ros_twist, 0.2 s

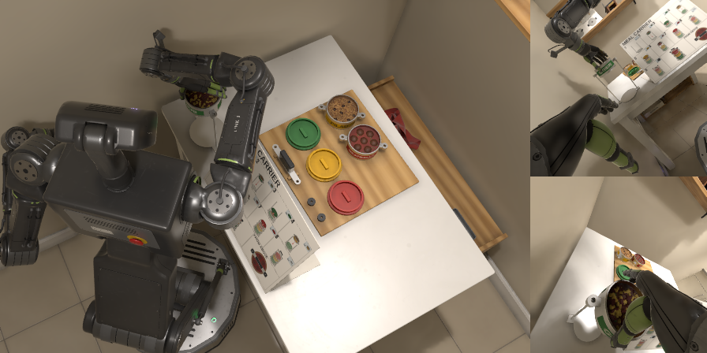R 461 -21 236, 5 0 -100, 39 -92 2, 96, tips -2 -4 122, 24 128 113, 1 114 121, -18 113 117, -35 118 92. L 234 253 143, 21 -31 -93, -55 75 -37, 96, tips 15 12 123, 21 -106 124, 4 -106 125, -13 -107 122, -28 -104 102. Base. Camera -356 -372 1650, 39 6 -92, 24 -97 4

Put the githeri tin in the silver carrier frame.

right_twist: {linear: {x: 0.001, y: 0.000, z: -0.017}, angular: {x: 0.00, y: 0.00, z: 0.00}}
right_gripper: {position: 0.095}
right_thumb: {thumb_x: 0.000, thumb_y: 0.000, thumb_z: 0.000}
right_index: {index_x: 0.000, index_y: 0.000, index_z: 0.000}
right_middle: {middle_x: 0.000, middle_y: 0.000, middle_z: 0.000}
right_ring: {ring_x: 0.000, ring_y: 0.000, ring_z: 0.000}
right_little: {little_x: 0.000, little_y: 0.000, little_z: 0.000}
left_twist: {linear: {x: 0.000, y: 0.000, z: 0.000}, angular: {x: 0.00, y: 0.00, z: 0.00}}
left_gripper: {position: 0.096}
left_thumb: {thumb_x: 0.000, thumb_y: 0.000, thumb_z: 0.000}
left_index: {index_x: 0.000, index_y: 0.000, index_z: 0.000}
left_middle: {middle_x: 0.000, middle_y: 0.000, middle_z: 0.000}
left_ring: {ring_x: 0.000, ring_y: 0.000, ring_z: 0.000}
left_little: {little_x: 0.000, little_y: 0.000, little_z: 0.000}
cmd_vel: {linear: {x: 0.000, y: 0.000}, angular: {z: 0.00}}
